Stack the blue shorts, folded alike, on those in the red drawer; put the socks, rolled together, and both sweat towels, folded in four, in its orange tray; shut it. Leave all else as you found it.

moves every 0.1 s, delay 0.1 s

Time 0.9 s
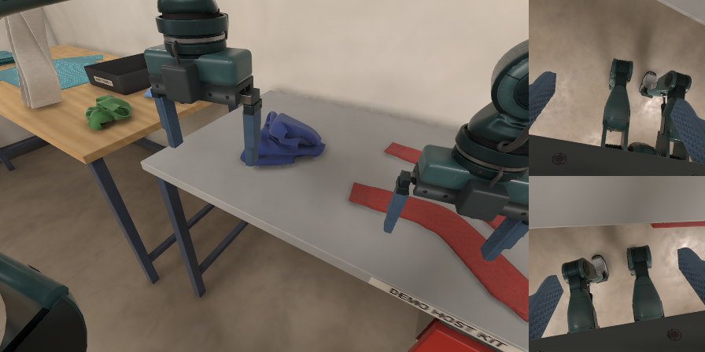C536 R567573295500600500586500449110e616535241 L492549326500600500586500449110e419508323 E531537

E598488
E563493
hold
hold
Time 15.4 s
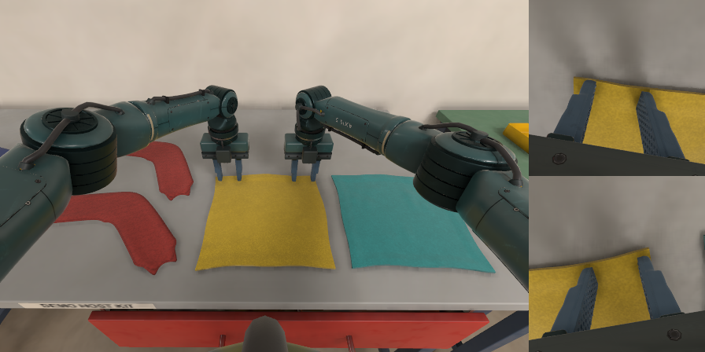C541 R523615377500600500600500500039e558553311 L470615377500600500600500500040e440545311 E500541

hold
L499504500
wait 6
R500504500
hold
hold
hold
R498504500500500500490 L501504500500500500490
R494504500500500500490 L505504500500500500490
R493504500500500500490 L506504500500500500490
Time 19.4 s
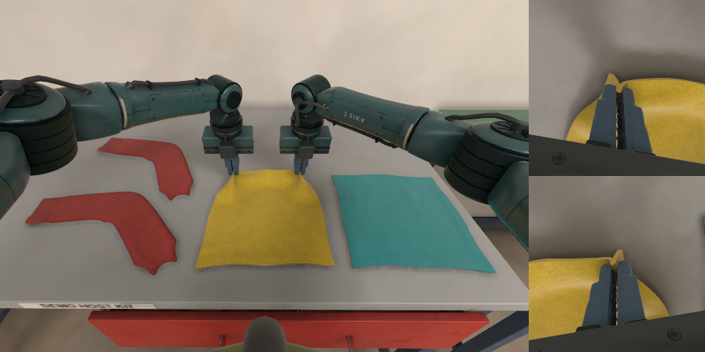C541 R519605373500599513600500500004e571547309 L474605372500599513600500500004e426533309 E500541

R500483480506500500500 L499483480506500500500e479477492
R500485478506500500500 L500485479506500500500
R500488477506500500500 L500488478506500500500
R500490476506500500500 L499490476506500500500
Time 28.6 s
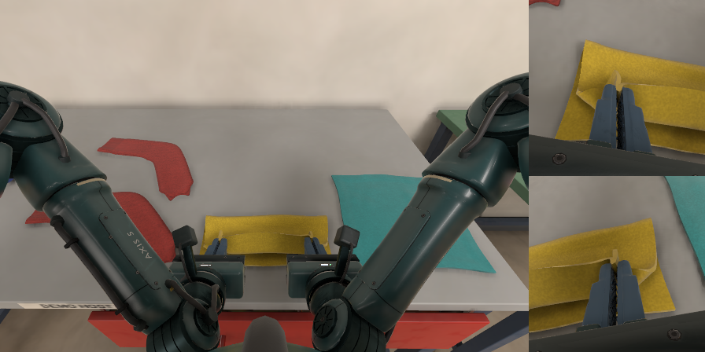C541 R520606321500548588600500500006e567535310 L473607321500548588600500500007e425537309 E500541

R505496493496500500539 L494495495497500500538
R505495495494500500500 L494494495494500500500
R506493496491501500500 L494493496491500500500
R506492496488500500500 L494492497488500500500
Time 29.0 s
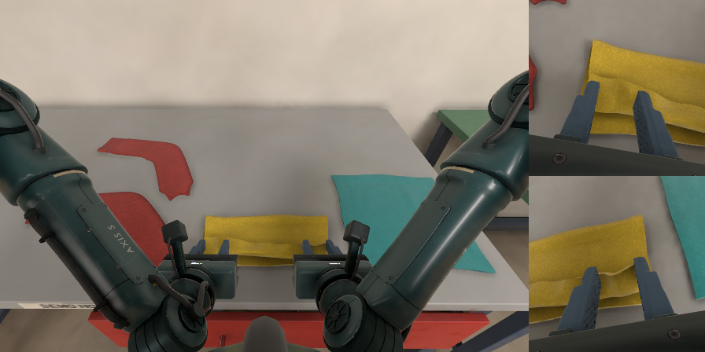C541 R522604319500556583600500500042e572530308 L471604319500556583600500500043e418533307 E500541

R506490497487500500500 L495490497487500501500
R506488497487500500500 L495487497487500501500
R505486498487500500500 L494485497487500500500e478474484
R505483498487500500500 L494483497487500500500e478473482
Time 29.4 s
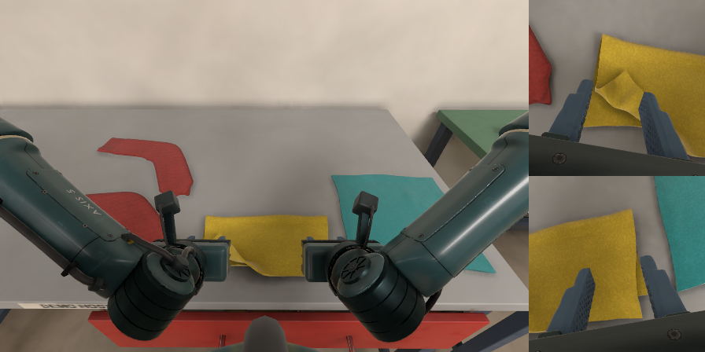C541 R525599317500571570600500500045e583519302 L468599317500571570600500500045e408522301 E500541

R507480497487500500500 L494481497487500500500e477475479
R507480496488500500500 L494481497488500500500
R504487497493500500500 L497487498493500500500
hold
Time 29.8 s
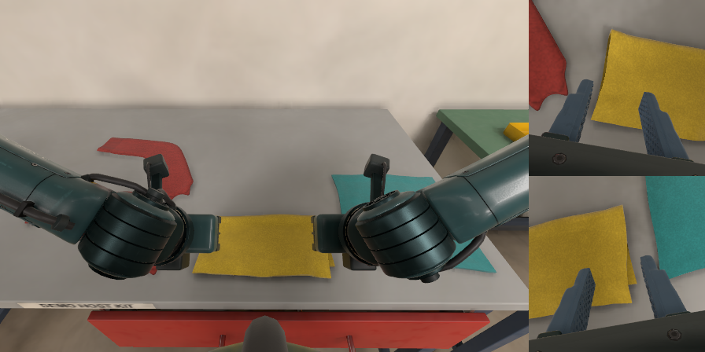C541 R527591316500582558600500500045e593510294 L466591316501581558600500499045e400513294 E500541

hold
hold
R497498504496506501525 L491496502496499500500
R494497508492512502500 L483492505493499501500
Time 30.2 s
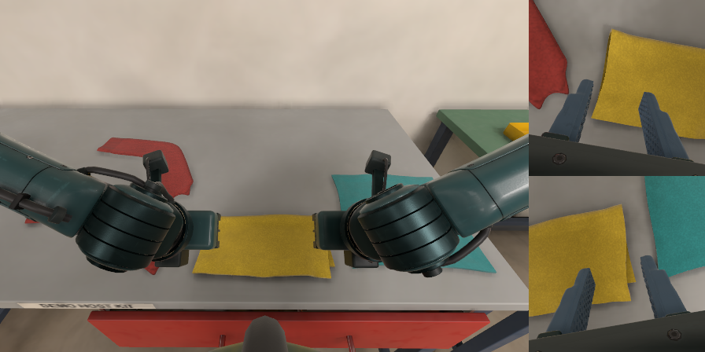C541 R527591317501583555600501496045e592510294 L464590316500583556600500500045e397513292 E500541

R490497509491514502500 L481490506492500500500
R490498508491514502500 L481491505492500500500
R489498507491514503500 L481491505492500500500
R488499506491514503500 L482491505492500500500e483497481
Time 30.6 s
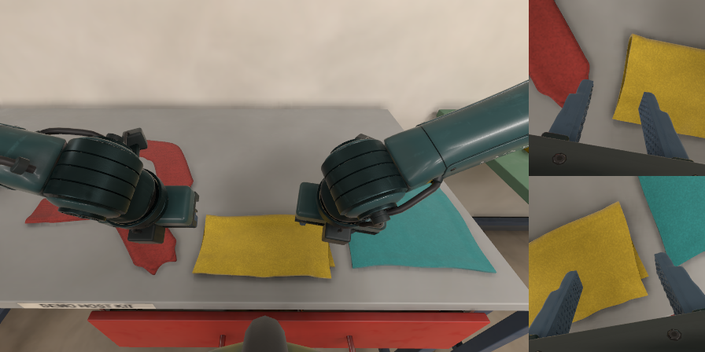C541 R523590320509590542597502475070e586510297 L456586319500589545600500500045e387512282 E500541

R487499506491513502500 L482491504492500500500
R486500505491513502500 L481492504492500501500
R485500504491514503500 L481493505492500501500
R484500504492514503500 L482493505492499500500
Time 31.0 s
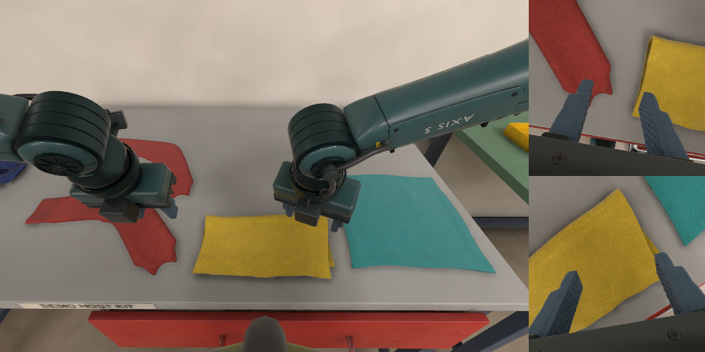C541 R516590322513596526589501455070e579511301 L448583320500594534600500500045e381513275 E500541

R482501504494515504500 L481493505493499500500
R481502504497516504500 L481493505495500501500
R478503504498516504500e479503507 L481494505495500501500
R476505503497516504500e478504507 L480495505494500500500
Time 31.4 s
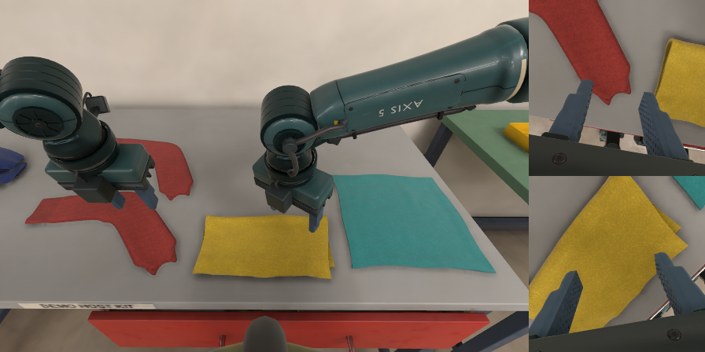C541 R507590324512598517576502434070e571514304 L440580322500597525600500500045e377515271 E500541

R475506503497515504500e478506507 L479495505494500500500
R474507503498515504500 L480495505495500500500
R473508503498516504500 L481495505495500500500
R471508503498516504500 L481496505495500501500
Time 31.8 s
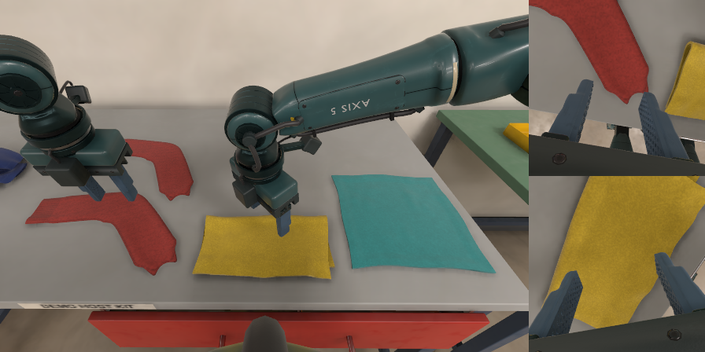C541 R496594325510599510557502418070e561517307 L431578324500599516600500500045e374517267 E500541

R471509503498516505500 L481496505494500501500
R472510502498516505500 L481495504494500500500
R473510502497515504500 L482495504495499500500e500497497
R473511502497515504500 L483495504495499501500e501497499
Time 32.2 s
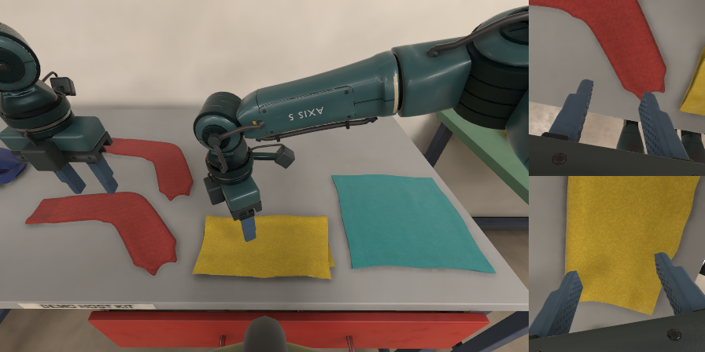C541 R483598326505600504535502406070e551522309 L422576326500600507600500500045e373517266 E500541

R475512502498516504500 L484494504495500501500e501499501
R477512501498516504500 L485495503495500500500
R478514501499513503500 L485495503496500500500
R481518501500511502500 L486494503
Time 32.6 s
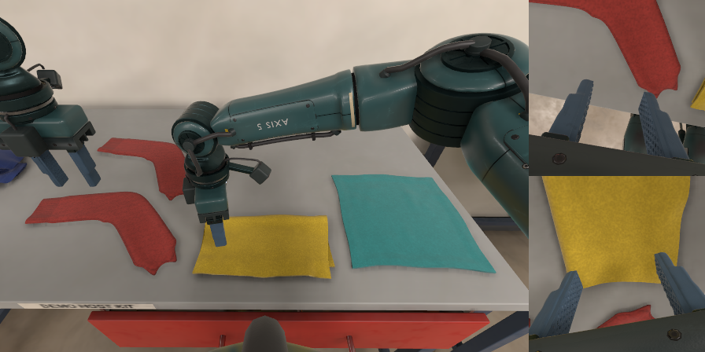C541 R473603327500600500513500401070e542528309 L415573327500600500600500500045e373517266 E500541

R483521501500510501500 L488494503
R484521501500509500500 L490494503
R491514501500505500500 L494497502
hold
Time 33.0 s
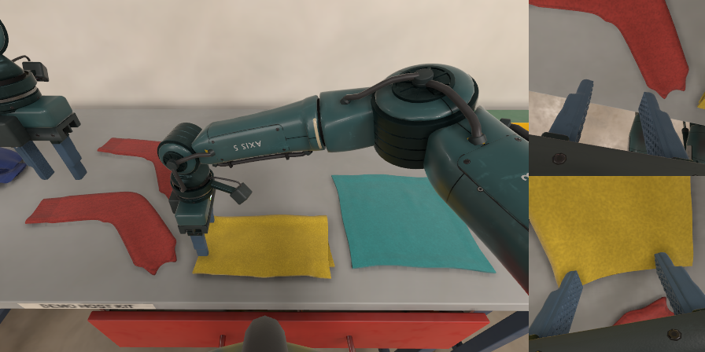C541 R466612327500600499500499400070e535534309 L411571328500600500600500500045e373518265 E500541

R500500500 L500500500
hold
hold
R501503499
R502507499
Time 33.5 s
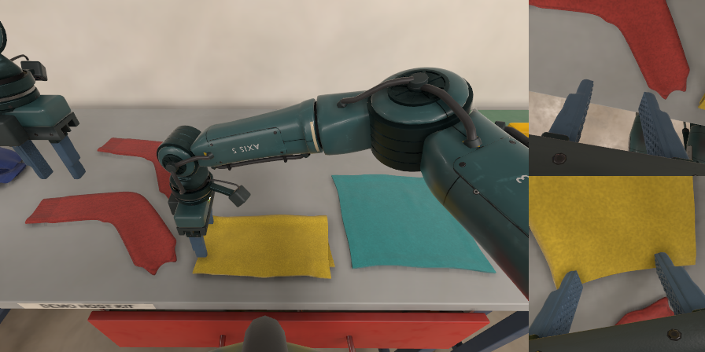C541 R466612327500600500500500400070e535534309 L411571328500600500600500500045e373518265 E500541

R502509499
R502508499501500500500
R502507499
R502505499
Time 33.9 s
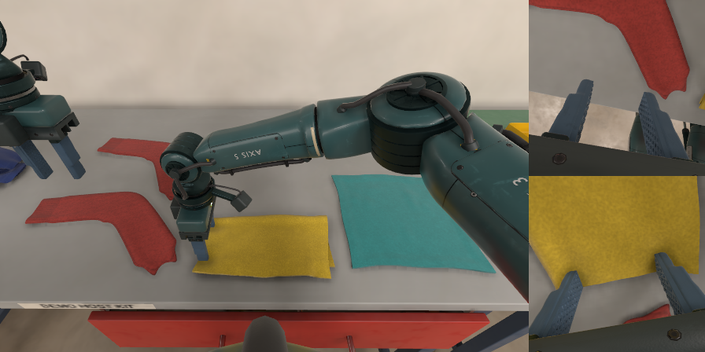C541 R467614327499600501500501400070e536535309 L411571328500600500600500500045e373518265 E500541

R502504499
hold
L500500500
hold
R502503500
hold
R501504500
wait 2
R501504500500500499490
R501503500500500499490
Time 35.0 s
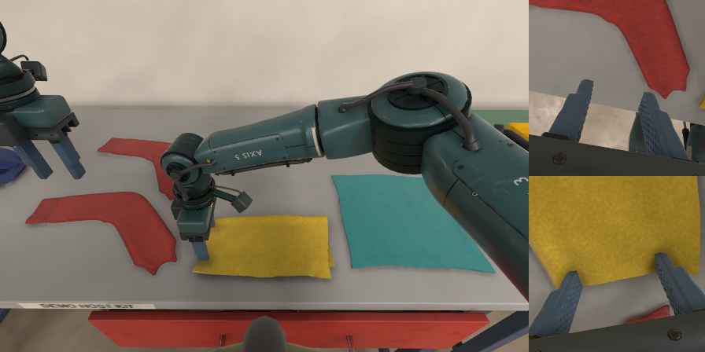C541 R467614327499600501500501400070e536535309 L411571328500600500600500500045e373518265 E500541

R501503500500500500490
R501504500500500500490
R501504500500500500490
R501503500500500500490
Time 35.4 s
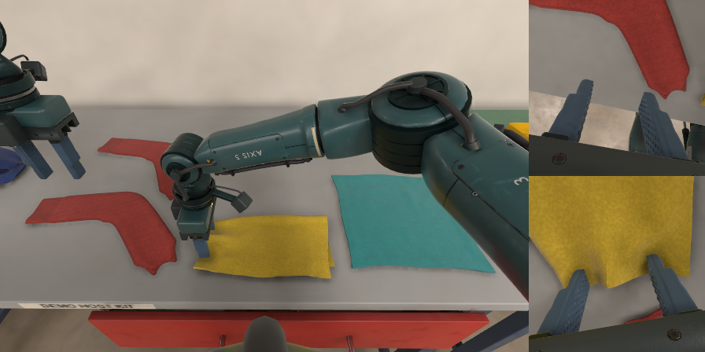C541 R467614327499600501500501400050e536535309 L411571328500600500600500500045e373518265 E500541

R501503500500500500490
R501504500500500499490
hold
hold
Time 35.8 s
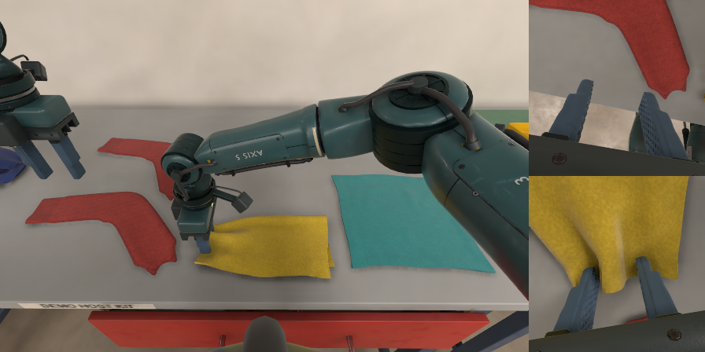C541 R467614327500600501500501400032e536535309 L411571328500600500600500500045e373518265 E500541

R500503500
hold
hold
R500504500499500500503
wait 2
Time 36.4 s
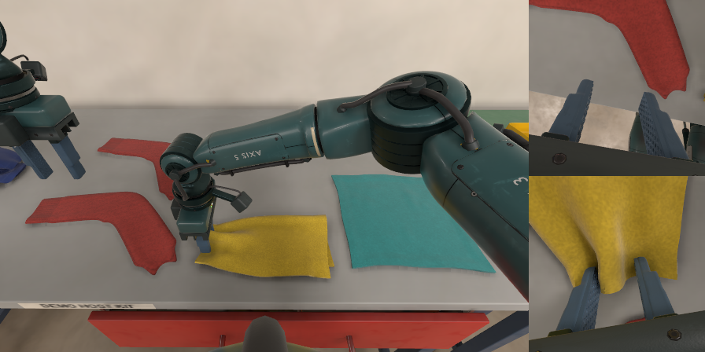C541 R467614327500600500500500400035e535535309 L411571328500600500600500500045e373518265 E500541

R500503500500499500497
hold
R501504500500500500500
hold
